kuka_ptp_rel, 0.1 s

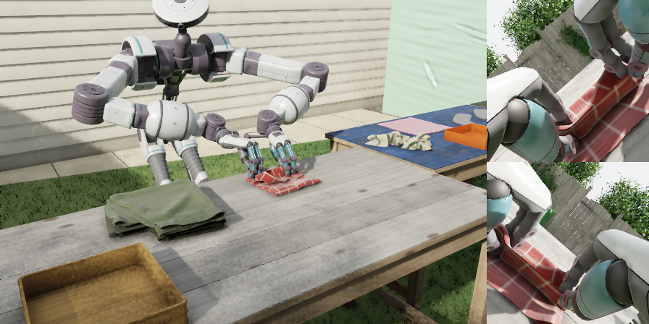R joints 111 40 -104 116 1 -67 90, 790 -39 838, 53 0 -85, 83 22 52, 0, tips 23 59 152, 30 75 154, 6 58 152. L joints 109 47 -102 114 -1 -58 88, 806 100 822, 53 -1 -85, -83 23 -51, 0, tips 23 -51 151, 29 -70 154, 6 -70 153. Torso joints 365. Base. Camera 2004 -803 1383, -81 48 -33, 52 86 -2

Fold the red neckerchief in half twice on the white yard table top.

R: PTP_REL {A1 -0.14, A2 0.53, A3 -0.04, A4 0.62, A5 -0.40, A6 0.36, A7 -0.14}
L: PTP_REL {A1 -0.31, A2 -0.05, A3 0.16, A4 0.76, A5 -0.18, A6 -1.16, A7 0.05}
